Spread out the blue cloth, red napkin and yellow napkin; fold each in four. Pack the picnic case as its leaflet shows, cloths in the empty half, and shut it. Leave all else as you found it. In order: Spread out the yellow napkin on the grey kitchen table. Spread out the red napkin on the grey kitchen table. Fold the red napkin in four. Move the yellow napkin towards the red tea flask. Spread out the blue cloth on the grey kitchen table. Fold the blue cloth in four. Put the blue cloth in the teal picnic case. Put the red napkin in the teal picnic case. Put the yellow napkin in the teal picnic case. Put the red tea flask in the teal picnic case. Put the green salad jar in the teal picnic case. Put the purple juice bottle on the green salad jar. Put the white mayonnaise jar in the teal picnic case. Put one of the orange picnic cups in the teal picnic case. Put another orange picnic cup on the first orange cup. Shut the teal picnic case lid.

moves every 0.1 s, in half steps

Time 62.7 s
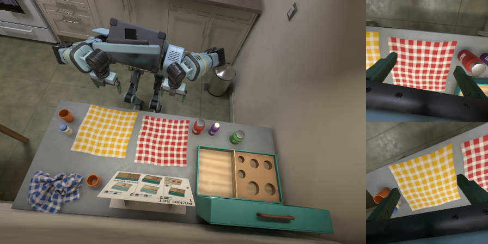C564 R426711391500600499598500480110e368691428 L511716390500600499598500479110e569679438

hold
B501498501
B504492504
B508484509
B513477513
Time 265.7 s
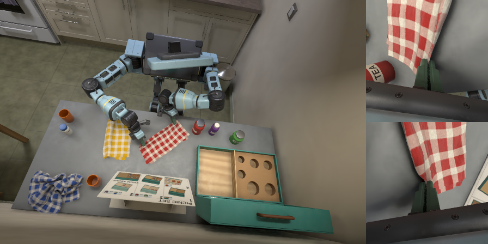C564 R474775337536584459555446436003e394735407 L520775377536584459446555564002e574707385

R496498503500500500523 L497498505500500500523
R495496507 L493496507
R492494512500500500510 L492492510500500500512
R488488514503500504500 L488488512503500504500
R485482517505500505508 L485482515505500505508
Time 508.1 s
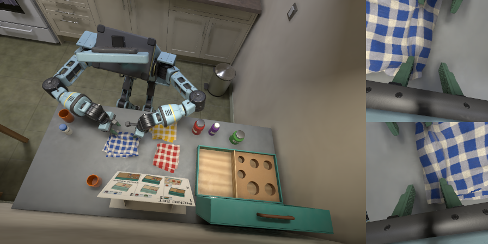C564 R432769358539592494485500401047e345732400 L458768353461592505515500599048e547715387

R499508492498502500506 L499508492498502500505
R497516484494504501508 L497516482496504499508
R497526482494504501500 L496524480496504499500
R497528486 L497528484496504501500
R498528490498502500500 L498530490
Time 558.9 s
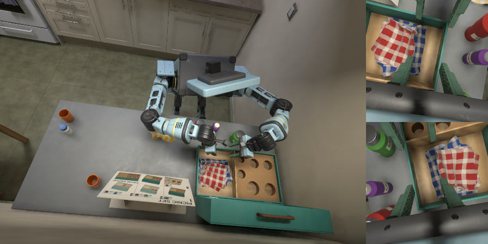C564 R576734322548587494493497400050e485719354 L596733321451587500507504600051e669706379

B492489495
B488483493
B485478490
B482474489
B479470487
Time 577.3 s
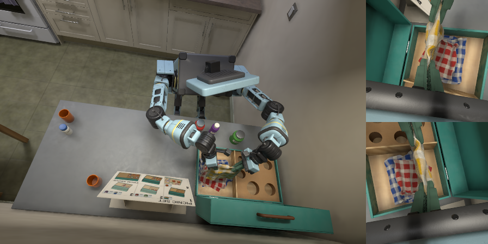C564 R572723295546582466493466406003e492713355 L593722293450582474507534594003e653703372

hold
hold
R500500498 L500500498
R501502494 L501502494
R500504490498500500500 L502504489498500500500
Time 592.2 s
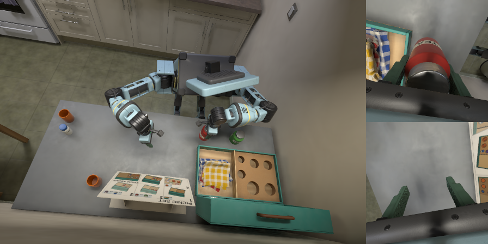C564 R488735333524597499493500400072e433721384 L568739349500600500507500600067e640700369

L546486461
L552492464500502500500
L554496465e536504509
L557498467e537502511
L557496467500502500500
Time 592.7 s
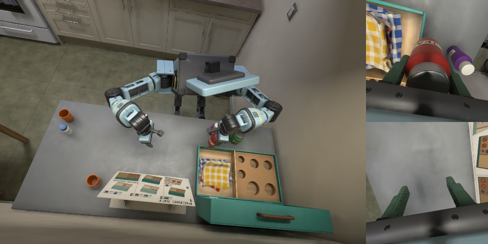C564 R488735333524597499493500400072e433721384 L582738339500600500508500600067e649701371

L556496465
L554496465500502500500
L555496467
L557496467
L556498465500502500500
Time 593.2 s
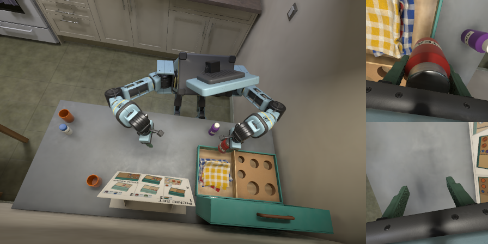C564 R488735333524597499493500400072e433721384 L597737330500600500510500599067e657704373

L556498465
L555496467498502498500
L551496470
L542496476500502500500
L533496482
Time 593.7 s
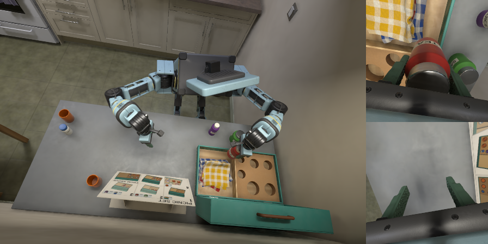C564 R488735333524597499493500400072e433721384 L610737322500600500512500599067e661706375

L522496486
L513498491
L506498497
L502498500
hold
hold
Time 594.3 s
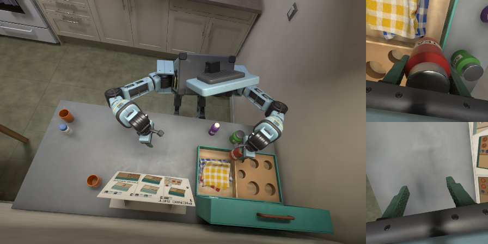C564 R488735333524597499493500400072e433721384 L613737320500600500512500599067e662707375

B504498498
B514492492
B528484484
R495506493 B539477477
B544474475
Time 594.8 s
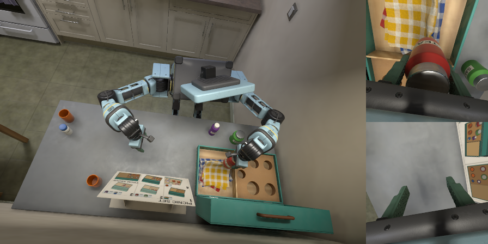C564 R475735323524597497488500401072e424721379 L599737305500600500517500599067e653707360

B542476476
B534481481
B520489489
hold
hold
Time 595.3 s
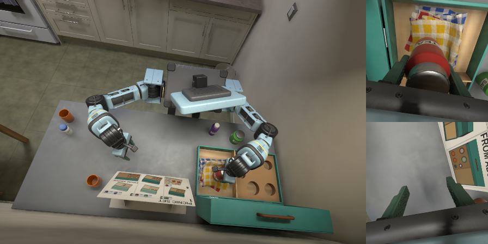C564 R462735314524597497483501401072e412721372 L585737290500600500522500598067e639707339

hold
hold
hold
hold
hold
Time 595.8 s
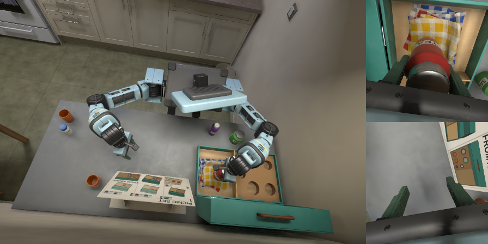C564 R462735315524597496483500401072e412721372 L585737291500600500522500598067e639707340

hold
hold
L506498499
L514498497
L526498495500502500500
L535498493
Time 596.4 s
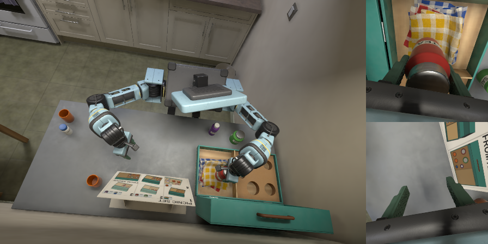C564 R462735315524597496483500401072e412721372 L589737290500600500522500597067e641707341

L547498491500502500500
L557500491500502500500
L565500490500504500500
L567500487
L567498487500502500500
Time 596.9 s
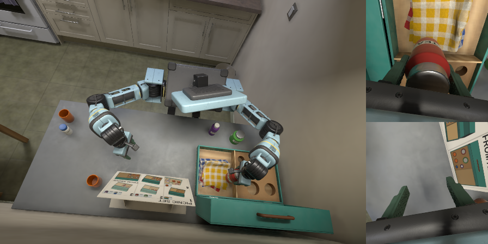C564 R462735315524597496483500401072e412721372 L605737287500600500525500597067e648709344

L565498488500504500500
L567498487
L565500488500504500500
L567500487
L565500488500504498500
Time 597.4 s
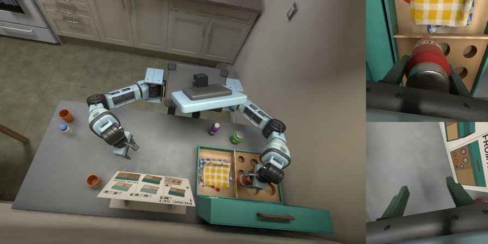C564 R462735315524597496483500401072e412721372 L623738283500600500528500596067e654711347

L565502490
L565502490500504500500e515498513
L568504491
L566504492500504500500
L566504492
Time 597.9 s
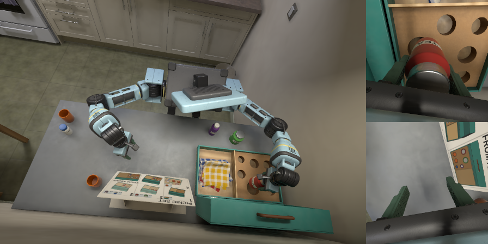C564 R462735315524597496483500401072e412721372 L641739280500600500531500595067e658712350

L568504491500502498500
L566506492500504498500
L566506492
L564504492500504500500
L561504490
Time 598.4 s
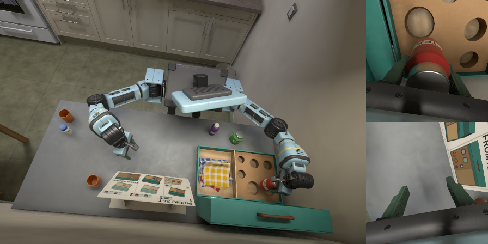C564 R462735315524597496483500401072e412721372 L659741278500600500534500594067e659712350

L551504492500502500500
L542502494500502500500
L528500497
L516500499
L506498499
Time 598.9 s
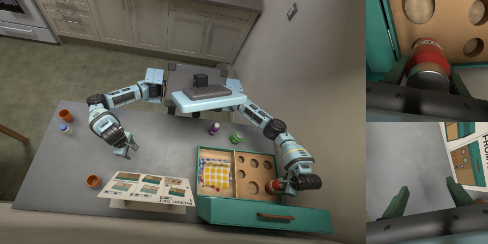C564 R462735315524597496483500401072e412721372 L667743277500600500535500594067e657712349

L502498500
hold
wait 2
L500500498
L501506496
L503510495498502498500
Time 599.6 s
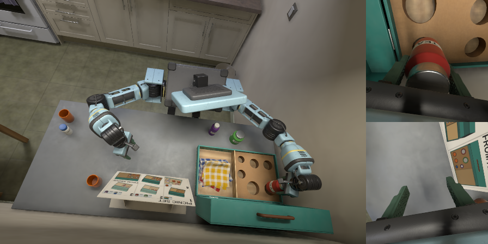C564 R462735315524597496483500401072e412721372 L667744276500600500535500594067e656713348

L503512495
L503512493
L502512491
L501510494
L501508496
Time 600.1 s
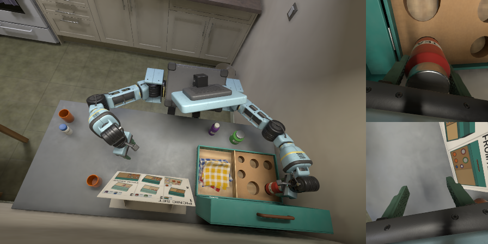C564 R462735315524597496483500401072e412721372 L668747274500600499536500593067e656714347

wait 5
L500496502
hold
hold
hold
L500502500
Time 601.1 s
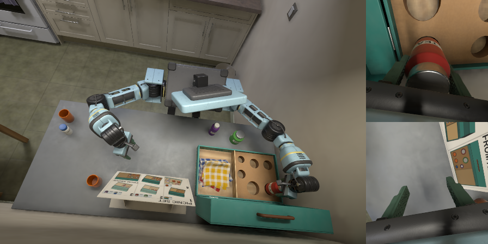C564 R462735315524597496483500401072e412721372 L668748274500600499536500593067e656715347

L500506500
L498508502
L498506502
L500506500
L500506500
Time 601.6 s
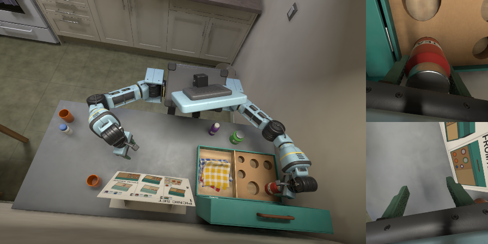C564 R462735315524597496483500401072e412721372 L668750274500600499536500593067e657716348

hold
hold
hold
L498504500
L498508500
L500512500
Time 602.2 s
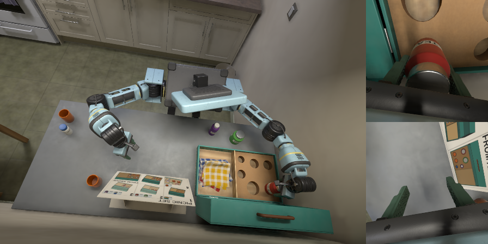C564 R462735315524597496483500401072e412721372 L668752274501600499536500593067e658717348

L500510500
L500512502
L500510502
L500510500
L498510500
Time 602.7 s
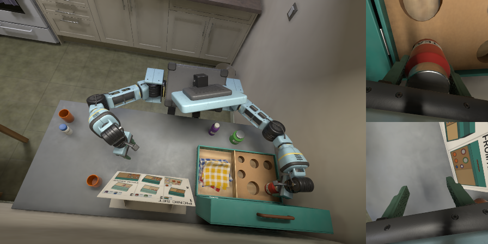C564 R462735315524597496483500401072e412721372 L668755274500600499536500593067e659719349

hold
L500500500
hold
hold
L500502500
